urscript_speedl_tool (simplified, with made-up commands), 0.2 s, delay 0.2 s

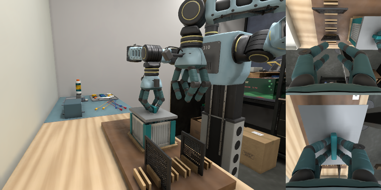R 35 154 592, 0 100 0, 91 0 41, 7, tips 19 -10 130, 19 13 131, -19 13 131, -19 -10 131. L 134 73 422, 0 100 0, -41 0 91, 22, tips 19 19 131, 19 -19 131, -19 -19 131, -19 19 131. Base. Camera 1174, 0 17 99, 100 0 0

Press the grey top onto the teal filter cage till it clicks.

right: speedl(in_tool([0.003, -0.004, 0.028, -0.05, -0.02, 0.02]), a=5)
right: rq_move(255)
right: set_thumb([0.000, 0.000, 0.000])
right: set_index([0.000, 0.000, 0.000])
right: set_middle([0.000, 0.000, 0.000])
right: set_ring([0.000, 0.000, 0.000])
left: speedl(in_tool([0.000, 0.000, 0.000, 0.00, 0.00, 0.00]), a=5)
left: rq_move(205)
left: set_thumb([0.000, 0.000, 0.000])
left: set_index([0.000, 0.000, 0.000])
left: set_middle([0.000, 0.000, 0.000])
left: set_ring([0.000, 0.000, 0.000])
set_base([0.000, 0.000, 0.00])
